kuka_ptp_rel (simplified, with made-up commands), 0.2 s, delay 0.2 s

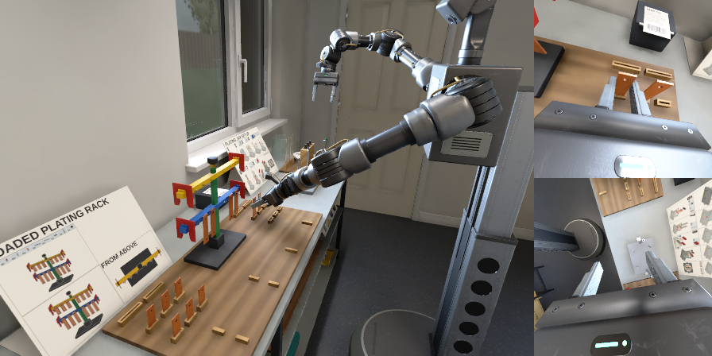R joints 130 44 -125 86 -68 44 50, 561 -339 477, 4 38 -92, 100 -8 1, 76. L joints 60 12 -101 63 -3 -49 103, 726 91 86, 82 -1 -57, -1 -100 0, 25. Torso joints 850. Base. Camera 260 1186 654, 33 -87 -36, -93 -36 1

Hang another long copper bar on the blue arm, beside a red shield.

R: PTP_REL {A1 0.08, A2 -0.01, A3 0.03, A4 0.04, A5 -0.05, A6 0.02, A7 0.05}
L: PTP_REL {A1 1.06, A2 0.68, A3 0.04, A4 1.99, A5 -1.50, A6 -1.07, A7 1.16}
L: GRIP(0.0)
